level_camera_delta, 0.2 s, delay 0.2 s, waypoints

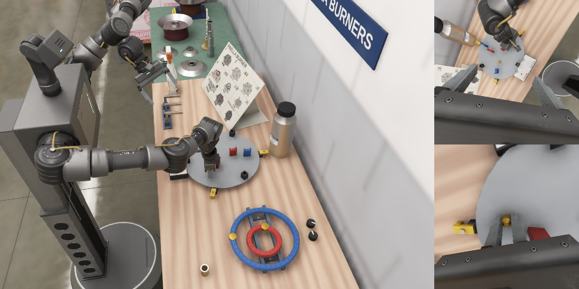R -47 1204 1005, 0 100 0, -7 0 100, 18. L -222 810 1091, 48 87 -14, -83 40 -39, 110. Base. Camera 2138, -1 71 70, 100 1 0

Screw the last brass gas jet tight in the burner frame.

R500501500500537500482 L500500500500500500500 B500500500
